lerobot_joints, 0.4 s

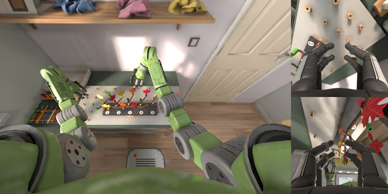R joints -18 30 41 41 155 140 -45, 574 85 1072, -14 44 -89, -95 -32 -1, 27, tips 18 -21 147, 18 22 146, -18 21 147, -18 -21 147. L joints 38 30 29 46 143 134 -49, 549 497 984, 12 -17 -98, 81 59 0, 27, tips 19 21 147, 18 -22 147, -18 -21 147, -18 21 147. Torso joints 795. Base. Head 0 57. Camera 104 3 1629, 54 0 -84, 0 -100 0
{"right_j1.pos": -18.0, "right_j2.pos": 30.4, "right_j3.pos": 40.7, "right_j4.pos": 41.2, "right_j5.pos": 154.6, "right_j6.pos": 140.4, "right_j7.pos": -44.8, "right_grip.pos": 21, "right_thumb_x.pos": 18.2, "right_thumb_y.pos": -21.5, "right_thumb_z.pos": 146.6, "right_index_x.pos": 18.4, "right_index_y.pos": 21.6, "right_index_z.pos": 146.4, "right_middle_x.pos": -18.4, "right_middle_y.pos": 21.4, "right_middle_z.pos": 146.9, "right_ring_x.pos": -18.4, "right_ring_y.pos": -21.4, "right_ring_z.pos": 147.1, "left_j1.pos": 37.9, "left_j2.pos": 30.3, "left_j3.pos": 29.4, "left_j4.pos": 46.4, "left_j5.pos": 142.6, "left_j6.pos": 134.3, "left_j7.pos": -48.5, "left_grip.pos": 21, "left_thumb_x.pos": 18.6, "left_thumb_y.pos": 21.3, "left_thumb_z.pos": 146.7, "left_index_x.pos": 18.4, "left_index_y.pos": -21.8, "left_index_z.pos": 146.7, "left_middle_x.pos": -18.4, "left_middle_y.pos": -21.1, "left_middle_z.pos": 147.1, "left_ring_x.pos": -18.4, "left_ring_y.pos": 21.4, "left_ring_z.pos": 147.0, "t1.pos": 795.4, "forward.pos": 0.0, "left.pos": 0.0, "turn_left.pos": 0.0, "pan.pos": 0.0, "tilt.pos": 57.0}

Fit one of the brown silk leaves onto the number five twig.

{"right_j1.pos": -9.3, "right_j2.pos": 33.2, "right_j3.pos": 39.1, "right_j4.pos": 37.2, "right_j5.pos": 152.0, "right_j6.pos": 140.7, "right_j7.pos": -50.3, "right_grip.pos": 22, "right_thumb_x.pos": 18.2, "right_thumb_y.pos": -20.9, "right_thumb_z.pos": 146.5, "right_index_x.pos": 18.4, "right_index_y.pos": 21.0, "right_index_z.pos": 146.2, "right_middle_x.pos": -18.4, "right_middle_y.pos": 22.0, "right_middle_z.pos": 147.0, "right_ring_x.pos": -18.4, "right_ring_y.pos": -21.5, "right_ring_z.pos": 147.0, "left_j1.pos": 37.9, "left_j2.pos": 30.2, "left_j3.pos": 29.4, "left_j4.pos": 46.4, "left_j5.pos": 142.6, "left_j6.pos": 134.3, "left_j7.pos": -48.6, "left_grip.pos": 22, "left_thumb_x.pos": 18.6, "left_thumb_y.pos": 21.1, "left_thumb_z.pos": 146.7, "left_index_x.pos": 18.4, "left_index_y.pos": -21.8, "left_index_z.pos": 146.7, "left_middle_x.pos": -18.4, "left_middle_y.pos": -21.2, "left_middle_z.pos": 147.0, "left_ring_x.pos": -18.4, "left_ring_y.pos": 21.5, "left_ring_z.pos": 147.0, "t1.pos": 795.4, "forward.pos": 0.0, "left.pos": 0.0, "turn_left.pos": 0.0, "pan.pos": -0.1, "tilt.pos": 57.0}
